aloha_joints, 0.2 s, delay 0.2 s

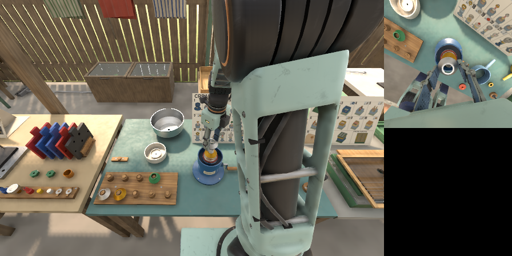R joints -40 18 -37 121 15 46 -53, 420 51 238, 0 0 -100, 73 -68 0, 55. Torso joints 421. Base. Camera 0 135 765, 69 0 -73, 0 -100 0
[-0.700, 0.306, -0.648, 2.114, 0.261, 0.795, -0.926, 0.40, 0.421, 0.000, 0.000, 0.000]

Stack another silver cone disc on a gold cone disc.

[-0.696, 0.308, -0.649, 2.115, 0.258, 0.791, -0.930, 0.37, 0.421, 0.000, 0.000, 0.000]
